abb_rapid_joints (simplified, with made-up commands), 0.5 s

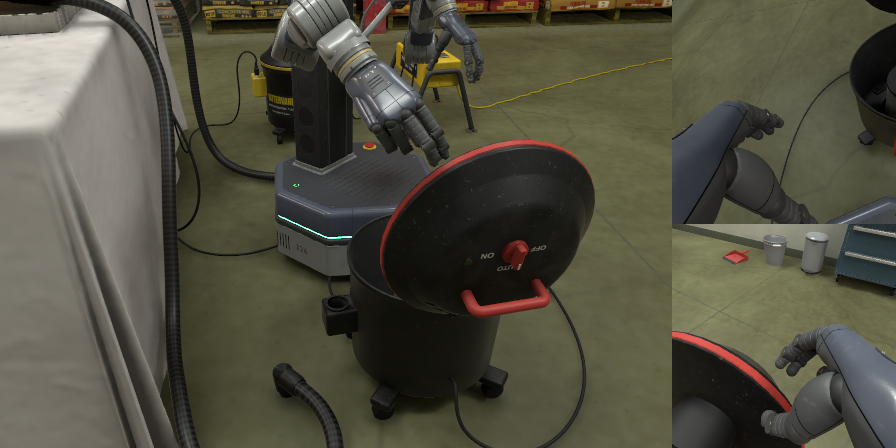R joints 58 65 -24 44 55 -68 0, 599 -591 701, 33 41 -85, 83 -55 6, 47, tips 15 16 125, 24 78 126, 6 78 125, -10 40 66, -21 39 59. L joints -57 5 4 130 -23 -107 44, 304 2 618, -7 -14 -99, -100 -1 7, 96, tips 15 12 123, 21 -106 124, 4 -106 125, -13 -107 122, -28 -104 102. Torso joints 285. Camera 964 -1218 1015, -55 65 -52, 77 64 -1
T_ROB_R: MoveAbsJ [58.5,65.4,-23.7,43.9,55.3,-68.0,-0.2], v10, fine, tool0;
T_ROB_R: g_MoveTo 47.0;
T_ROB_R: Set_thumb [14.6,15.7,124.5];
T_ROB_R: Set_index [23.5,77.8,125.9];
T_ROB_R: Set_middle [6.0,77.5,125.3];
T_ROB_R: Set_ring [-9.9,40.3,65.9];
T_ROB_R: Set_little [-21.5,39.4,59.1];
T_ROB_L: MoveAbsJ [-56.6,4.9,3.6,129.6,-23.4,-106.7,44.2], v10, fine, tool0;
T_ROB_L: g_MoveTo 96.0;
T_ROB_L: Set_thumb [15.0,12.0,123.1];
T_ROB_L: Set_index [21.1,-105.6,124.2];
T_ROB_L: Set_middle [4.0,-106.2,125.3];
T_ROB_L: Set_ring [-12.6,-106.9,121.5];
T_ROB_L: Set_little [-28.2,-104.4,102.2];
Set_torso [284.9];

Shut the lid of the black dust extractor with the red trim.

T_ROB_R: MoveAbsJ [52.1,66.5,-22.9,33.8,54.8,-59.6,-1.9], v100, fine, tool0;
T_ROB_R: g_MoveTo 17.7;
T_ROB_R: Set_thumb [16.2,39.6,120.1];
T_ROB_R: Set_index [22.5,63.4,123.3];
T_ROB_R: Set_middle [5.9,65.2,122.8];
T_ROB_R: Set_ring [-9.9,40.3,62.6];
T_ROB_R: Set_little [-20.6,39.4,56.9];
T_ROB_L: MoveAbsJ [-56.5,5.1,3.7,129.3,-23.2,-106.6,44.0], v10, fine, tool0;
